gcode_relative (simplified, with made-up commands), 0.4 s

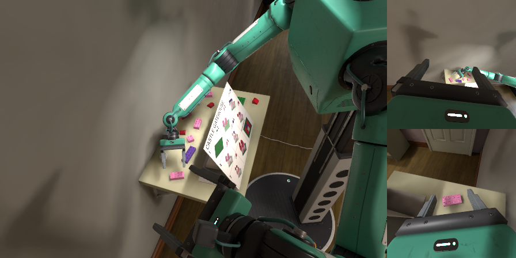R 614 -25 82, 4 75 -66, 100 -2 3, 79. L 538 422 635, 65 -68 -34, -61 -73 30, 110. Base. Camera 491 637 1065, 1 -66 -75, -99 7 -8

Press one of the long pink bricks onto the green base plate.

T1 G91 G1 X-0.7 Y0.3 Z-11.3 A-1.1 B1.5 C1.4 S79.0
T2 G91 G1 X-0.3 Y-0.1 Z0.1
